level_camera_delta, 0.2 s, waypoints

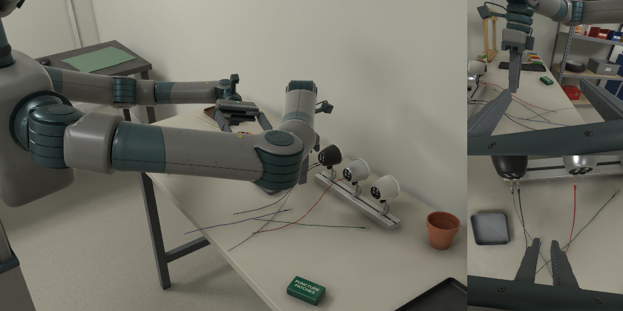R 129 794 1220, -2 100 7, 34 7 -94, 21. L 0 712 1327, 29 14 -94, -90 -30 -33, 128. Camera 912, -4 50 86, 100 7 0

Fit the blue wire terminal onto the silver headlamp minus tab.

R477547500501509501500 L500500500
